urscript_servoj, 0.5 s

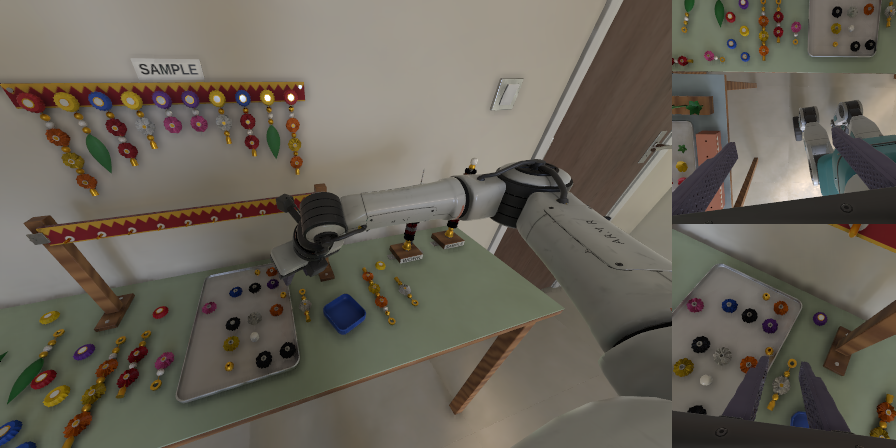R joints 94 39 -97 112 -116 73 -112, 536 -119 113, 49 9 -87, 19 -98 1, 42. L joints 1 129 44 116 -34 103 -132, 260 267 377, 0 0 -100, 0 -100 0, 128. Torso joints 302. Head -26 33. Camera 150 -38 510, 75 -36 -55, -43 -90 0
servoj([1.6473, 0.6798, -1.6873, 1.9587, -2.0244, 1.2682, -1.9603]) # right
rq_move(172) # right
servoj([0.0192, 2.2433, 0.7649, 2.0177, -0.6020, 1.8051, -2.2971]) # left
rq_move(0) # left
set_torso([0.302])
set_head([-0.4457, 0.5828])

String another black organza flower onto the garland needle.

servoj([1.5562, 0.3712, -1.7034, 1.7420, -2.0853, 1.1791, -2.0052]) # right
servoj([0.0197, 2.2447, 0.7659, 2.0164, -0.6004, 1.8055, -2.2971]) # left
set_head([-0.4434, 0.5827])
